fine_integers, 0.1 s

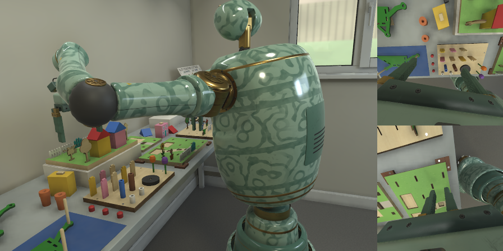R 417 -139 79, 0 1 -100, -97 -26 0, 22. L 404 439 207, 0 0 -100, 0 -100 0, 110. Base. Camera -338 862 420, 61 -75 -25, -79 -62 -5
41692,-13877,7947,-24888,19052,65,2159,40385,43933,20706,31413,-4,59,11000,0,0,0

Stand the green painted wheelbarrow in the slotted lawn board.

43847,-18994,7691,-24904,19085,27,2159,40389,43928,20714,31423,-3,60,11000,-2,2,0
